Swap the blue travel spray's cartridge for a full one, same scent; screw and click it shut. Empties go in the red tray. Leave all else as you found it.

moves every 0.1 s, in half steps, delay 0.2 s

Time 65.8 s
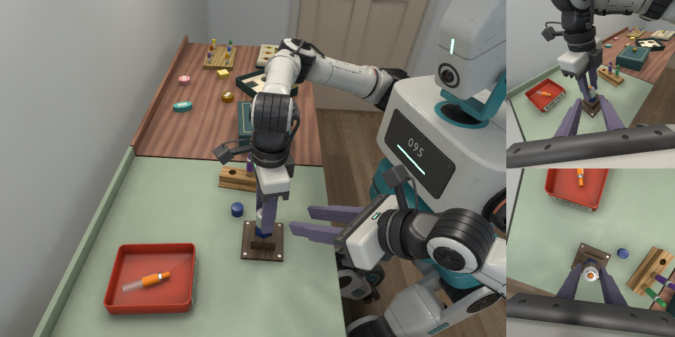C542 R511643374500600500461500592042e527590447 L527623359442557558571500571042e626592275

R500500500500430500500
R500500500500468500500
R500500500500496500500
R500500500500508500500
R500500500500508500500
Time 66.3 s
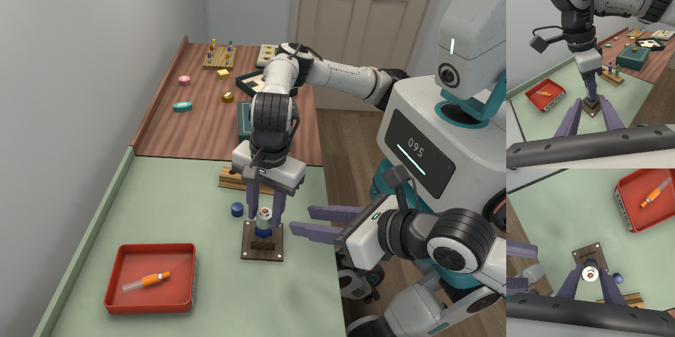C542 R511643375500600500414500551032e526591447 L527623359442557558571500571042e626592275

hold
hold
hold
hold
R500500500500546500500
R500500500500590500500
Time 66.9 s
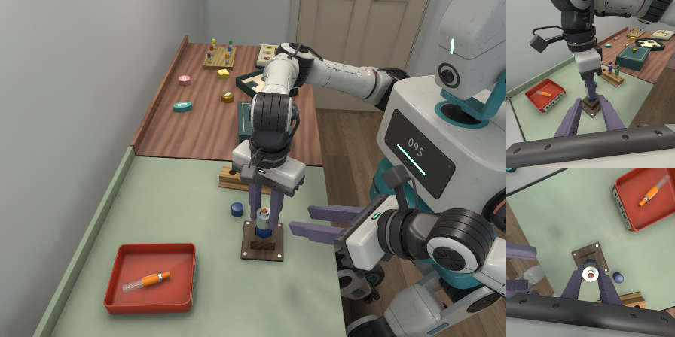C542 R511643375500600500416500555032e526591447 L527623359442557558571500571042e626592275

R500500500500606500500
R500500500500608500500
R500500500500608500500e506482501
R500500500500608500500
R500500500500608500500
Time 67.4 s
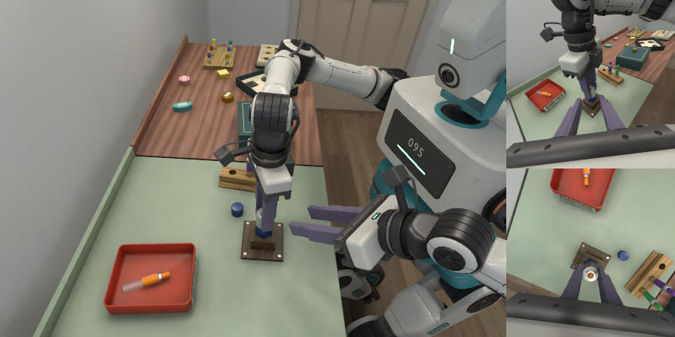C542 R511643375500600500495500600032e527588447 L527623359442557558571500571042e626592275

R500500500500608500500
R500500500500608500500
R500500500500608500500
R500500500500608500500e511478500
R500500500500608500500
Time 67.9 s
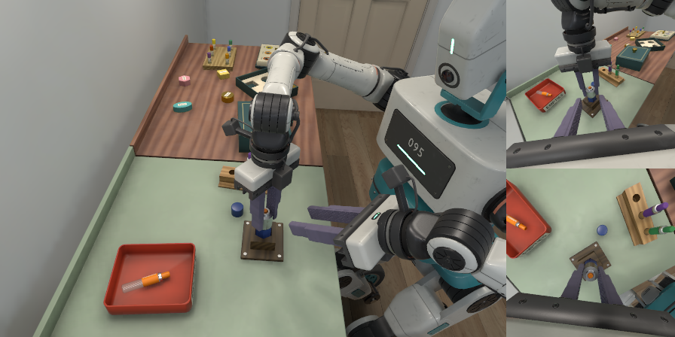C542 R511643375500600500576500565032e529585447 L527623359442557558571500571042e626592275

R500500500500608500500
R500500500500608500500
R500500500500608500500
R500500500500604500500
R500500500500582500500
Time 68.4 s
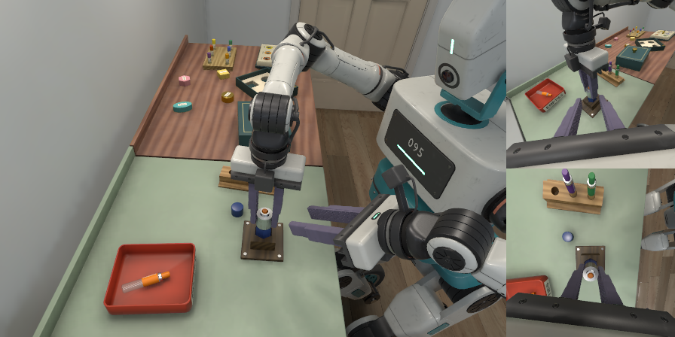C542 R511644375500600500595500468032e531580447 L527623359442557558571500571042e626592275

R500500500500560500500e511484496
R500500500500552500500
R500500500502550501500
R500500500502550501500
R500500500500550500500
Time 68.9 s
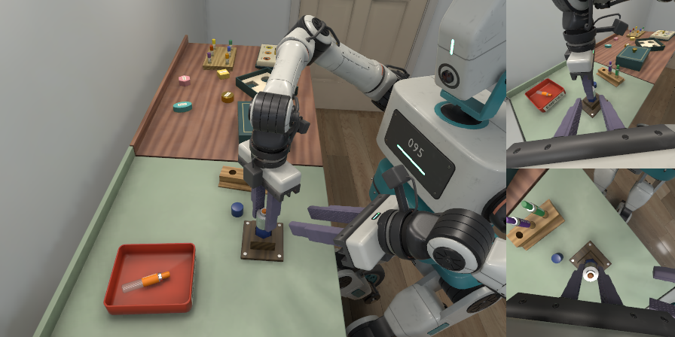C542 R511644374500600500550500414032e534576446 L527623359442557558571500571042e626592275

R500500500500548500500
R500500500500548500500
R500500500500550500500
R500500500500550500500
R500500500500548500500
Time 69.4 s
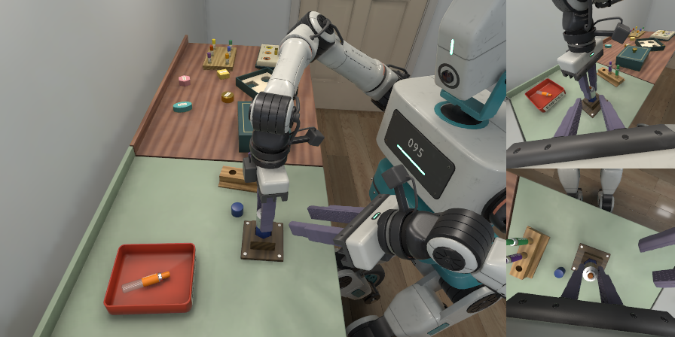C542 R511644374500600500505500400032e536573446 L527623359442557558571500571042e626592275

R500500500500548500500
R500500500500550500500
R500500500500550500500
R500500500500548500500e512486492
R500500500501546498500
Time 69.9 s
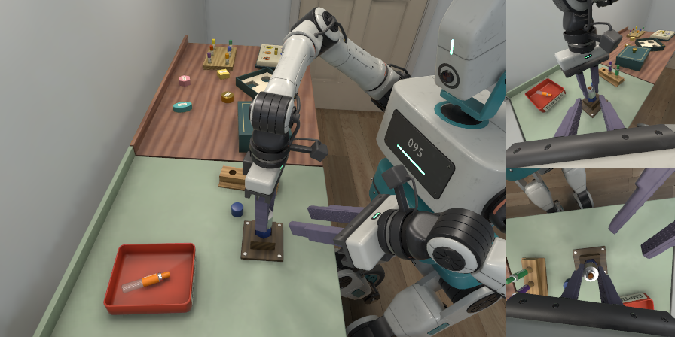C542 R511644375500600500464500407032e537572445 L527623359442557558571500571042e626592275

R500500500501536498500
R500500500500524500500
R500500500500516500500
R500500500500516500500
R500500500500516500500
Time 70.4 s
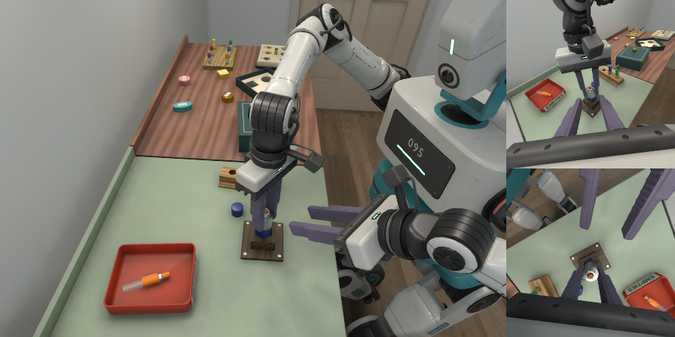C542 R511644375500600500435500424032e539569444 L527623359442557558571500571042e626592275

R500500500500518500500
R500500500500530500500
R500500500500542500500
R500500500500548500500
R500500500500550500500
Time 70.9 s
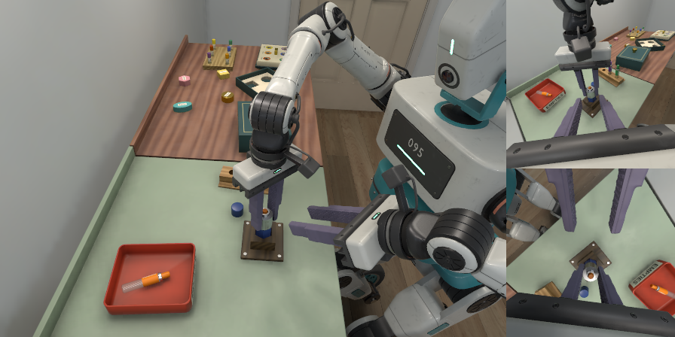C542 R511644375500600500417500444032e541568443 L527623359442557558571500571042e626592275

R500500500500550500500
R500500500501550498500
R500500500501548498500
R500500500500548500500
R500500500500550500500
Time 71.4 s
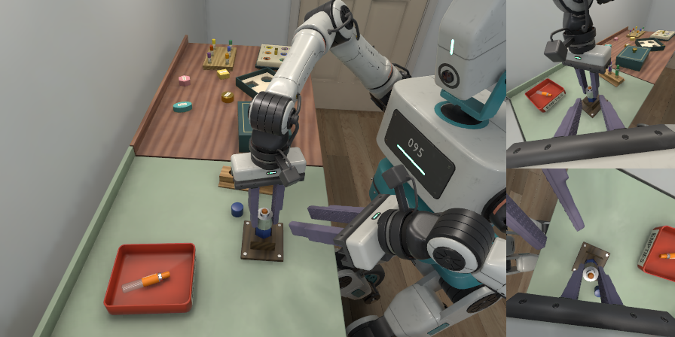C542 R511644375500600500401500484032e543566442 L527623359442557558571500571042e626592275

R500500500500546500500
R500500500500528500500
hold
hold
R500500500500506500510
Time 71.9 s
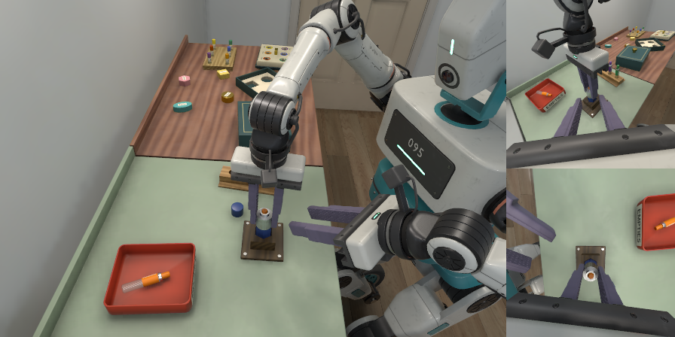C542 R511644375500600500402500520032e545564440 L527623359442557558571500571042e626592275

R500500500500510500500
R500500500500502500500
R500500500500486500500
R500500500500454500500
R500500500500424500500
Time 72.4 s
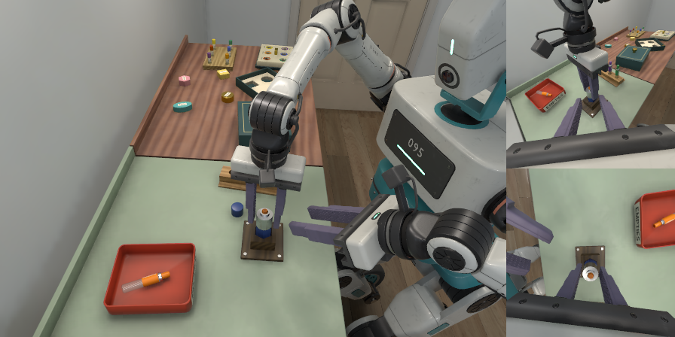C542 R511644375500600500402500520042e545564440 L527623359442557558571500571042e626592275

R500500500500410500500
R500500500500408500500e483512508
R500500500500408500500
R500500500500408500500
R500500500500408500500
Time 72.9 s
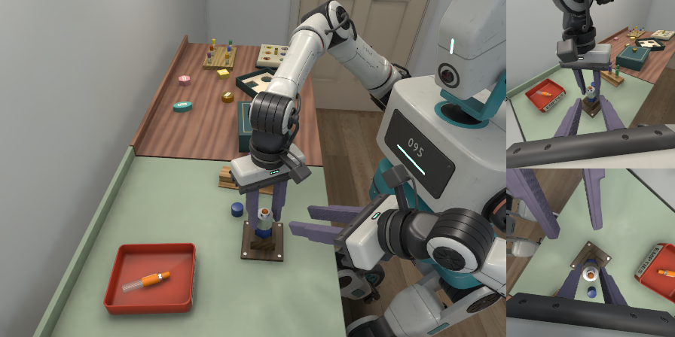C542 R511644375500600500413500450042e541567443 L527623359442557558571500571042e626592275

R500500500500408500500
R500500500500408500500
R500500500498414499483
R500500500500442500500
R500500500500472500500
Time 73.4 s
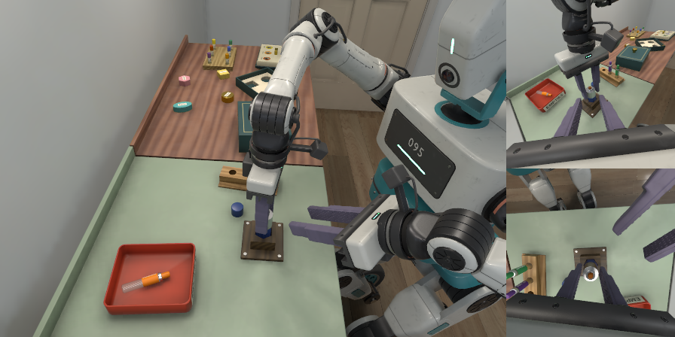C542 R511644375500600500489500401042e536573446 L527623359442557558571500571042e626592275

R501500498500494500500
R500502500500508500500
hold
hold
R500502500500520500504
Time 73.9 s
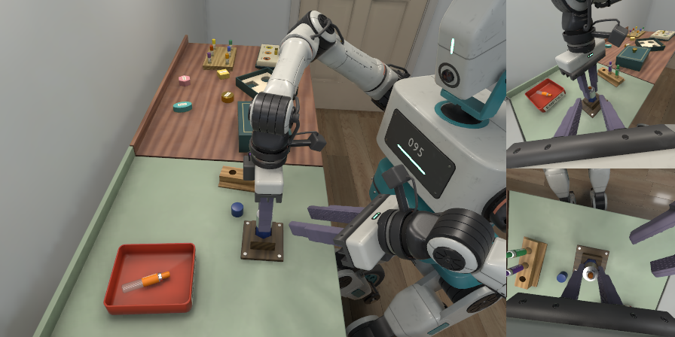C542 R511644375500600500498500400032e535573445 L527623359442557558571500571042e626592275

R500502500500540500500
R500502500500546500500e512486497
R500502500500546500500
R500502500500546500500
R500502500500546500500
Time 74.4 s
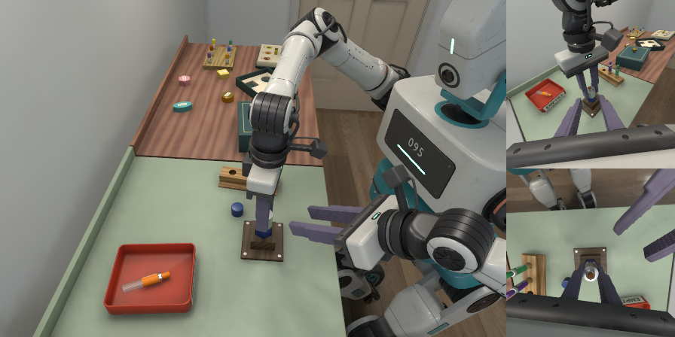C542 R511644375500600500471500404032e537572445 L527623359442557558571500571042e626592275

R500502500500546500500
R500502500500546500500
R500502500500546500500
R500502500500544500500
R500502500500534500500
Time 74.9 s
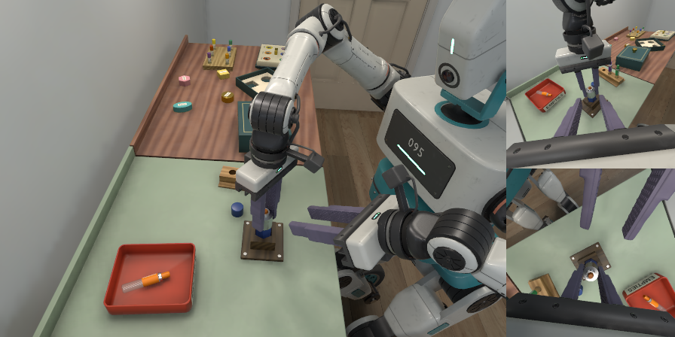C542 R511644375500600500433500426032e539569444 L527623359442557558571500571042e626592275

R499500502500486500500
hold
hold
hold
hold
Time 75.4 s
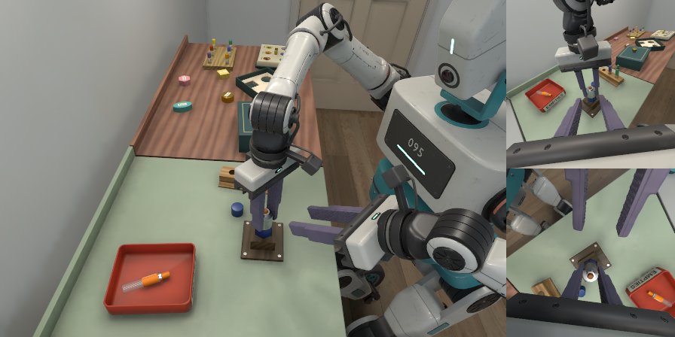C542 R512644374500600500429500429032e539569444 L527623359442557558571500571042e626592275

R500500500500498500518
hold
hold
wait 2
R500500500
R500488500
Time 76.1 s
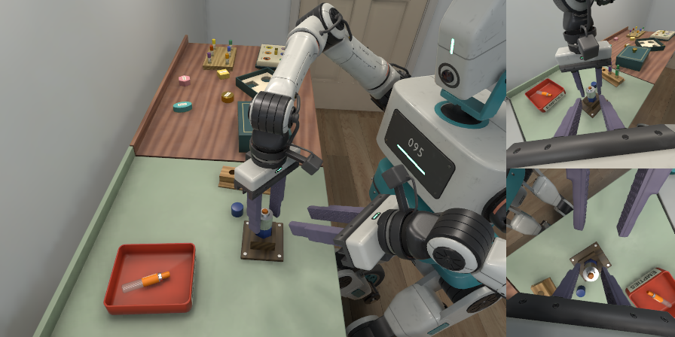C542 R511644375500600500430500429050e539569444 L527623359442557558571500571042e626592275

R500468500
R493448506
R484436522
R471448542
R456478562
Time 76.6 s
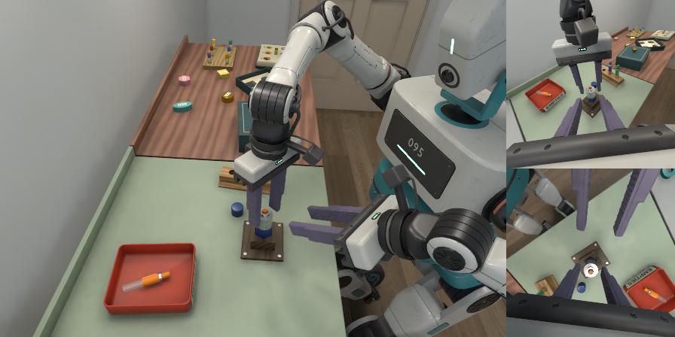C542 R510636376500600500430500429050e541567445 L527623359442557558571500571042e626592275

R448508571502500501500
R448526571
R461546555
R477572534
R490578513e485518511
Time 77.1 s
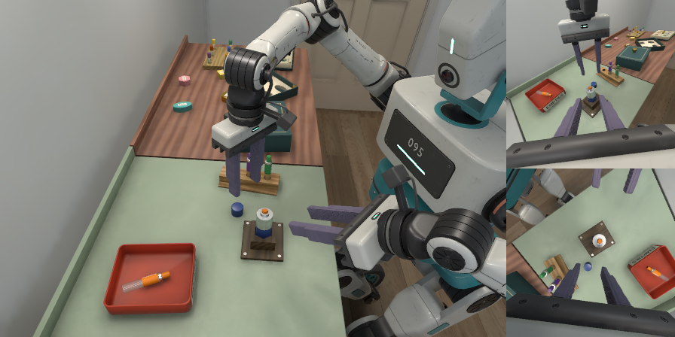C542 R498634392500600500430500429050e537568458 L527623359442557558571500571042e626592275

R498564504
R502538501
R500516500
hold
hold
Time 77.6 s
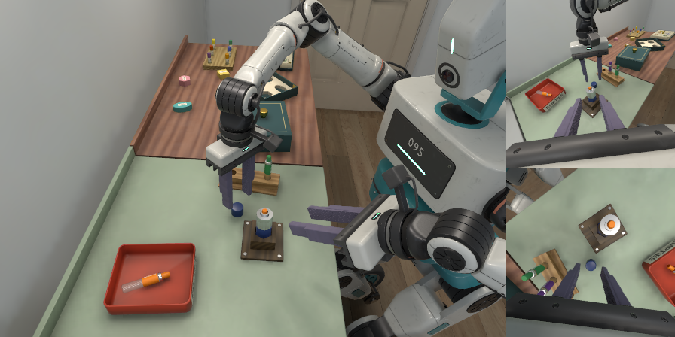C542 R497650395500600500430500429050e534572460 L527623359442557558571500571042e626592275

hold
hold
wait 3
R500512500
R501528498
R501538498
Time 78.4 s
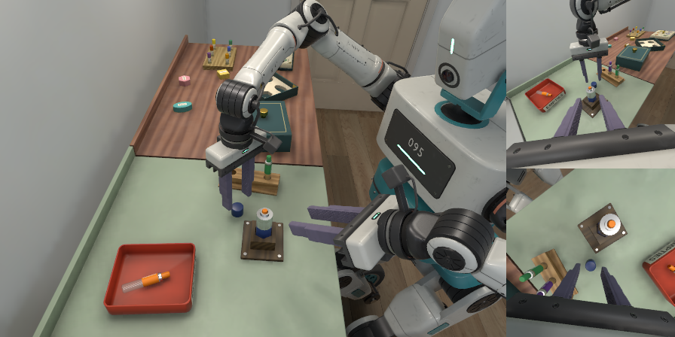C542 R496651395500600500430500429050e534572460 L527623359442557558571500571042e626592275

R501538498
R500530500
R499520502
R499512502
hold
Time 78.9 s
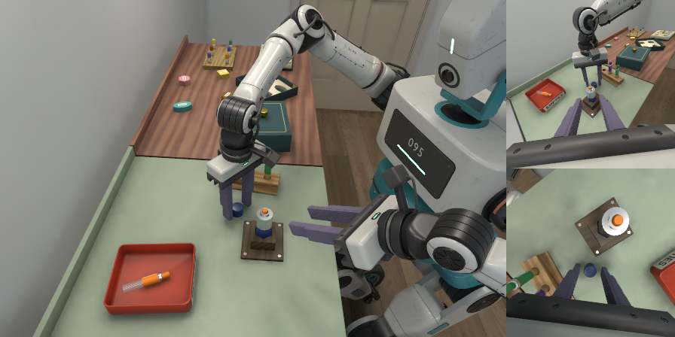C542 R496659395500600500430500429050e532575459 L527623359442557558571500571042e626592275

hold
R501498498500500500464
hold
R500500500
hold
hold
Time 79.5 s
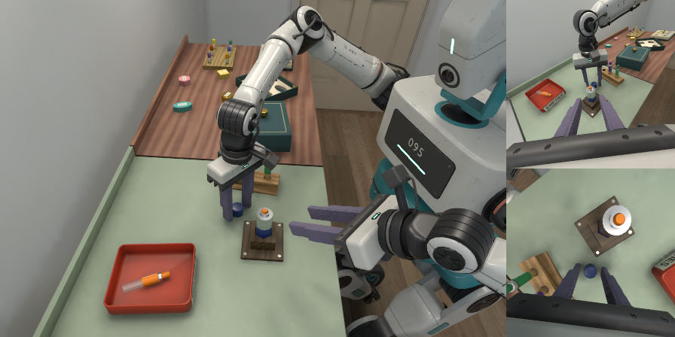C542 R496660395500600500430500429050e532575459 L527623359442557558571500571042e626592275

hold
hold
hold
R500478500
R500454500
R500430500
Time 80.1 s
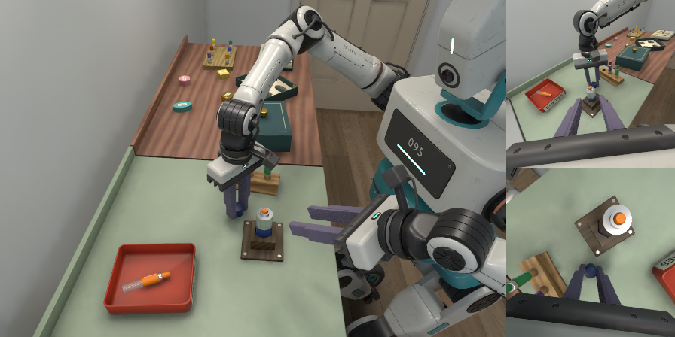C542 R496658395500600500430500429028e532575459 L527623359442557558571500571042e626592275

R501416498
R504410495
R509412489
R522428468
R537450448
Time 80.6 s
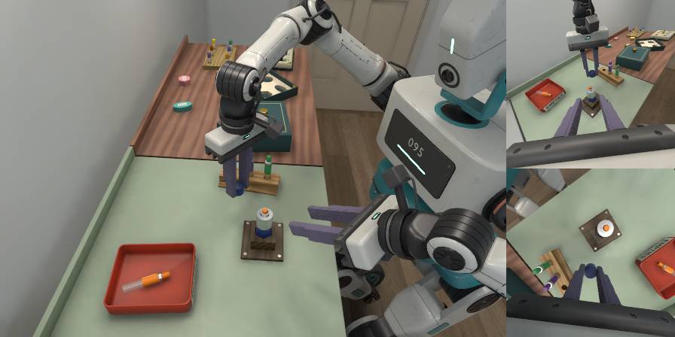C542 R497638394500600500430500429028e535569459 L527623359442557558571500571042e626592275

R546470433
R550486430e523492442
R544504438e519496451
R533514453
R517518475
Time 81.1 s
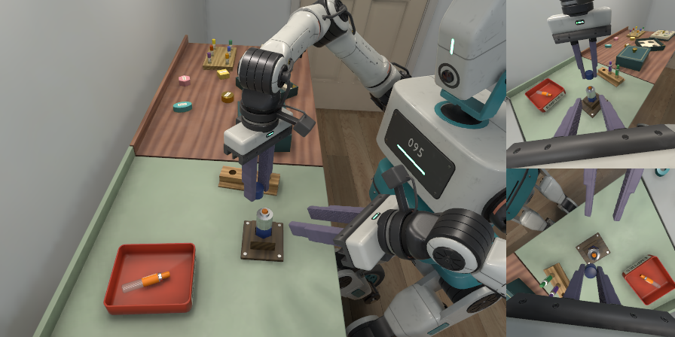C542 R509629378500600501430500429028e542565445 L527623359442557558571500571042e626592275

R505518493
R500512500
hold
hold
hold
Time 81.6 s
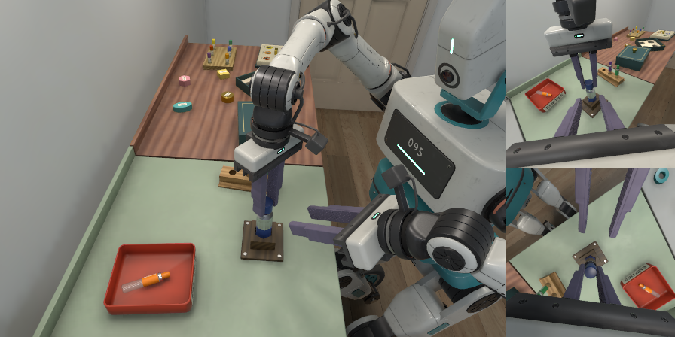C542 R511632374500600500430500429028e542566443 L527623359442557558571500571042e626592275

R499506502
R499512502
R500516500501500498500
R500516500
R500518500
R500516500
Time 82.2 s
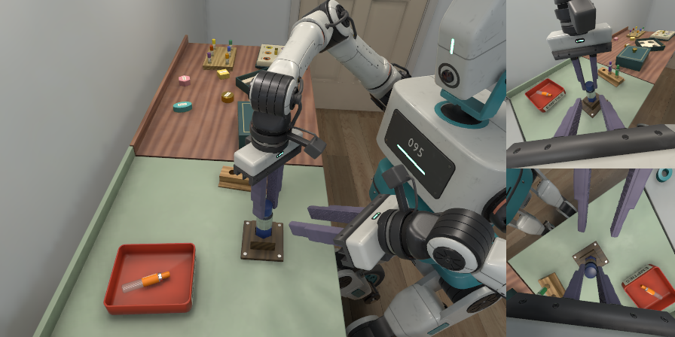C542 R511636374501600501430501429028e541567443 L527623359442557558571500571042e626592275

R500516500
R499518502
hold
hold
R500522500
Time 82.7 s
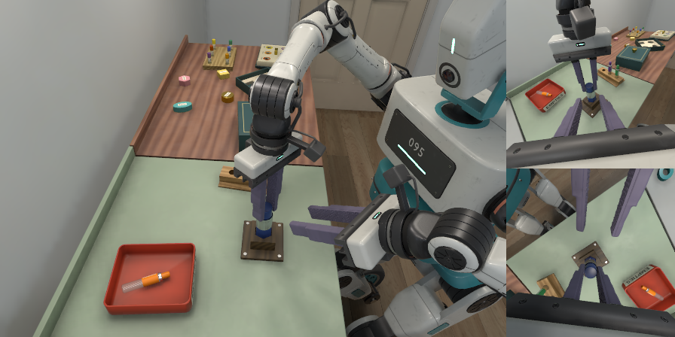C542 R511636374500600500430500429028e541567443 L527623359442557558571500571042e626592275

R500526500
hold
hold
R499530502
R499534502
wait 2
R502538501
R502542501
hold
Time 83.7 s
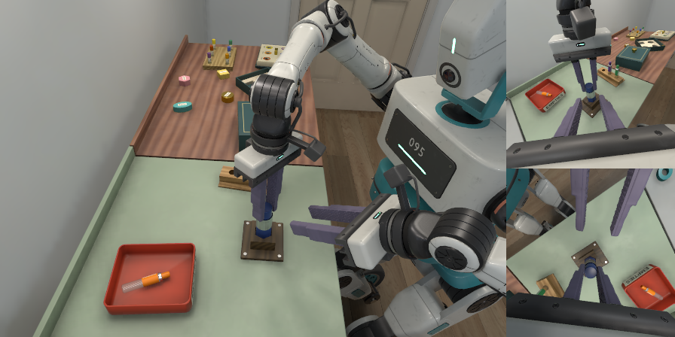C542 R511636374500600499430499429028e541567444 L527623359442557558571500571042e626592275

hold
R500536500
R500532500501500498500
R500524500
R500516500
R500508500
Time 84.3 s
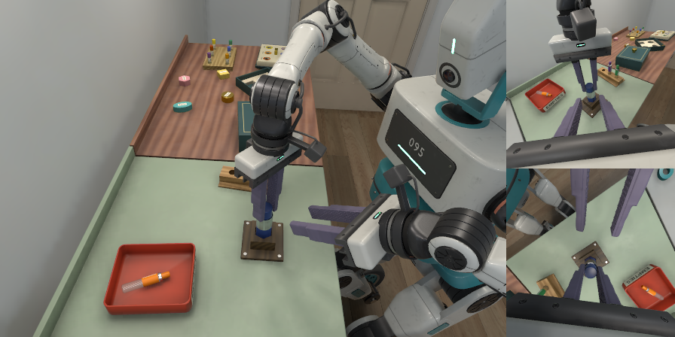C542 R511636375499600500429499429028e541567444 L527623359442557558571500571042e626592275

R500500500
R500496500
R500492500
hold
hold
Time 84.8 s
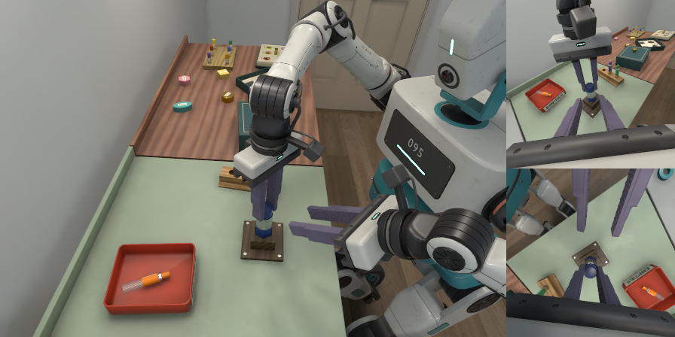C542 R511636375500600500430500429028e541567443 L527623359442557558571500571042e626592275

hold
R500504500
R500508500500500500528
hold
R500502500
hold
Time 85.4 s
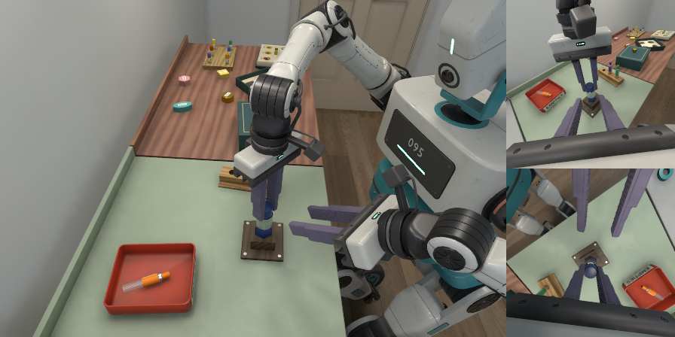C542 R511636375500600500430500429028e541567443 L527623359442557558571500571042e626592275

hold
hold
R500498500
R500482500
R501464503
R501446507
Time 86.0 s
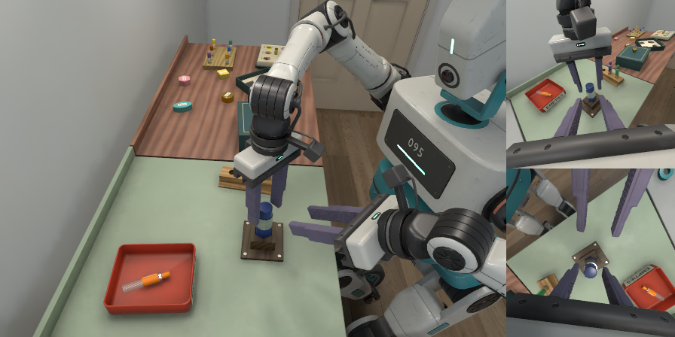C542 R511636375500600500430500429056e541567443 L527623359442557558571500571042e626592275

R504434515
R508436532
R513446547
R512460544
R508472532
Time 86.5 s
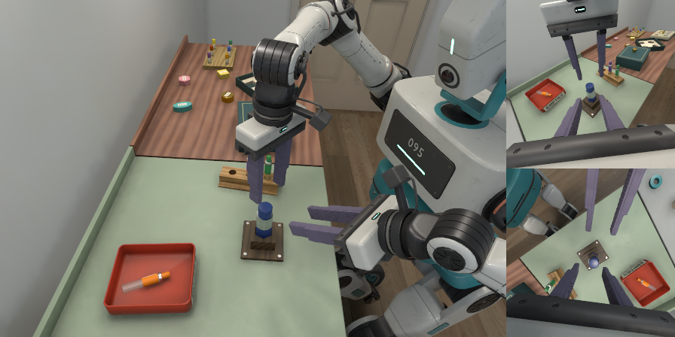C542 R513620380500600500429500429056e545561449 L527623359442557558571500571042e626592275

R504486515
hold
R500502500
hold
hold
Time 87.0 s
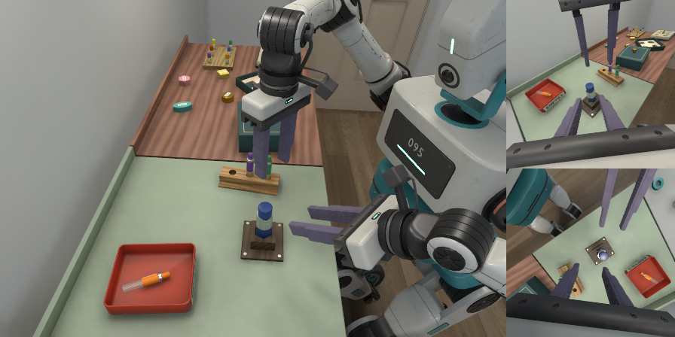C542 R514615385500600500430500429056e546559453 L527623359442557558571500571042e626592275

hold
hold
hold
hold
hold
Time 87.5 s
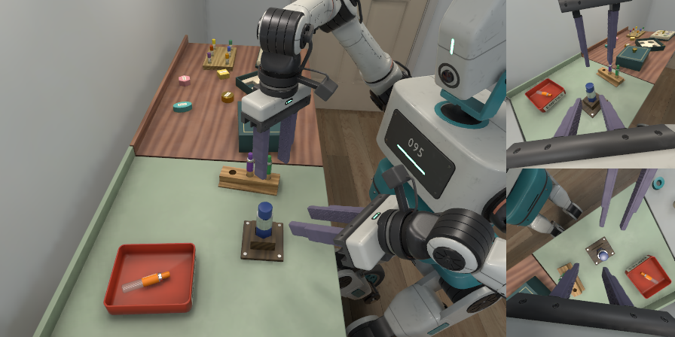C542 R514615385500600500430500429056e546559453 L527623359442557558571500571042e626592275

hold
hold
hold
hold
hold
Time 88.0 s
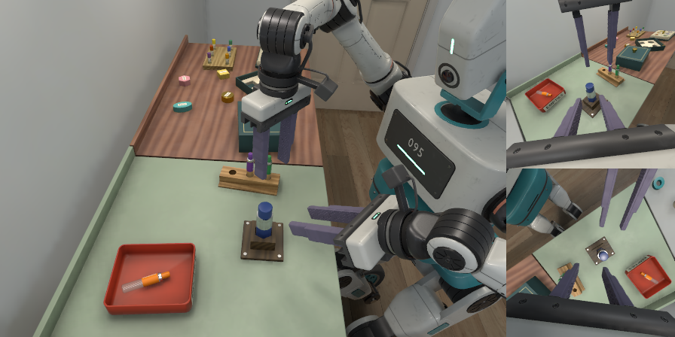C542 R514615385500600500430500429056e546560453 L527623359442557558571500571042e626592275

done
